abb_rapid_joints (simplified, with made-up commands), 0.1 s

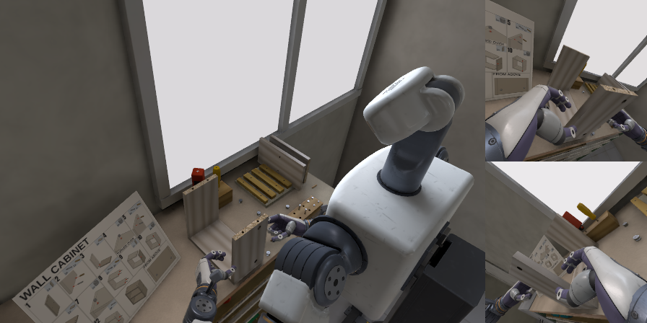R joints -16 29 -30 100 -27 29 131, 361 -32 127, 2 100 5, 100 -2 1, 37, tips 15 21 124, 23 72 125, 6 72 125, -10 40 66, -21 39 60. L joints -26 55 -15 120 107 -16 -2, 361 160 150, 0 -89 -46, -100 0 -1, 36, tips 15 -21 124, 24 -72 126, 7 -73 125, -10 -40 66, -22 -39 59. Torso joints 919. Base. Camera -71 545 1031, 54 -55 -64, -69 -73 4
T_ROB_R: MoveAbsJ [-16.3,28.8,-30.1,99.7,-26.7,28.5,130.9], v10, fine, tool0;
T_ROB_R: g_MoveTo 36.5;
T_ROB_R: Set_thumb [15.1,20.7,124.0];
T_ROB_R: Set_index [23.5,72.1,125.0];
T_ROB_R: Set_middle [6.1,72.3,125.0];
T_ROB_R: Set_ring [-9.9,40.0,65.8];
T_ROB_R: Set_little [-21.5,39.2,59.7];
T_ROB_L: MoveAbsJ [-26.1,54.7,-15.4,119.7,106.9,-15.6,-1.7], v10, fine, tool0;
T_ROB_L: g_MoveTo 36.3;
T_ROB_L: Set_thumb [15.0,-21.2,124.1];
T_ROB_L: Set_index [24.1,-72.5,125.6];
T_ROB_L: Set_middle [6.7,-72.5,125.2];
T_ROB_L: Set_ring [-9.8,-40.1,65.7];
T_ROB_L: Set_little [-21.6,-39.4,59.1];
Set_torso [919.2];
Set_base [0.0,0.0,0.0];

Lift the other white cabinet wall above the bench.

T_ROB_R: MoveAbsJ [-16.7,33.7,-30.1,105.3,-25.8,18.4,134.9], v300, fine, tool0;
T_ROB_R: g_MoveTo 28.2;
T_ROB_R: Set_thumb [15.1,24.7,124.0];
T_ROB_R: Set_index [23.5,68.1,125.0];
T_ROB_R: Set_middle [6.1,67.3,125.0];
T_ROB_R: Set_ring [-10.2,40.2,65.4];
T_ROB_R: Set_little [-21.3,39.3,59.8];
T_ROB_L: MoveAbsJ [-21.9,61.9,-16.9,121.4,103.0,-15.9,2.4], v300, fine, tool0;
T_ROB_L: Set_thumb [14.8,-21.3,124.0];
T_ROB_L: Set_middle [6.6,-72.6,125.2];
T_ROB_L: Set_ring [-9.8,-40.1,65.8];
T_ROB_L: Set_little [-21.4,-39.4,59.1];
Set_base [0.0,0.1,0.0];
